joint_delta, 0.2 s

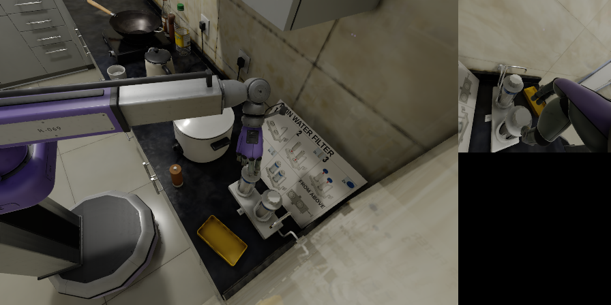R joints 7 93 222 -37 -98 108, 734 -200 236, 12 -6 -99, -44 -90 0, 54, tips 15 13 122, 24 81 123, 6 82 123, -8 31 78, -19 32 70. Torso joints 695. Base. Camera 474 -479 812, 28 49 -83, 93 -35 12

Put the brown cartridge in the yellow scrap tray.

R500504465491581442501t500500500i500500501m500500500r500500500l500500501 B500500500
